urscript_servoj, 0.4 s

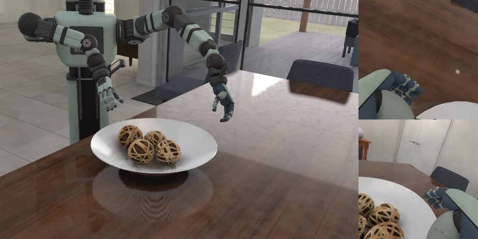R joints 105 3 71 83 48 36 11, 616 102 186, 32 49 -81, 94 -28 20, 81, tips 12 -25 95, 18 105 94, 3 104 96, -11 104 93. L joints 120 25 -16 59 -16 -24 97, 686 453 170, 68 -50 -54, -5 -76 64, 44, tips 13 -11 104, 17 -67 105, 3 -68 105, -11 -68 102. Torso joints 675. Camera 1929 -2 669, -90 22 -37, 22 97 5
servoj([1.8367, 0.0455, 1.2428, 1.4501, 0.8345, 0.6225, 0.1952]) # right
rq_move(0) # right
set_thumb([0.012, -0.025, 0.095]) # right
set_index([0.018, 0.105, 0.094]) # right
set_middle([0.003, 0.104, 0.096]) # right
set_ring([-0.011, 0.104, 0.093]) # right
servoj([2.0940, 0.4412, -0.2727, 1.0295, -0.2780, -0.4159, 1.6933]) # left
rq_move(117) # left
set_thumb([0.013, -0.011, 0.104]) # left
set_index([0.017, -0.067, 0.105]) # left
set_middle([0.003, -0.068, 0.105]) # left
set_ring([-0.011, -0.068, 0.102]) # left
set_torso([0.675])

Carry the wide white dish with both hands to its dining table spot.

servoj([1.7854, 0.1191, 1.3082, 1.4430, 0.8665, 0.5730, 0.3355]) # right
set_thumb([0.013, -0.014, 0.101]) # right
set_index([0.018, 0.089, 0.104]) # right
set_middle([0.003, 0.088, 0.105]) # right
set_ring([-0.011, 0.087, 0.102]) # right
servoj([2.0822, 0.4513, -0.2723, 1.0318, -0.2822, -0.4021, 1.6849]) # left
rq_move(129) # left
set_thumb([0.013, -0.013, 0.104]) # left
set_index([0.017, -0.066, 0.105]) # left
set_middle([0.003, -0.065, 0.105]) # left
set_ring([-0.011, -0.066, 0.102]) # left
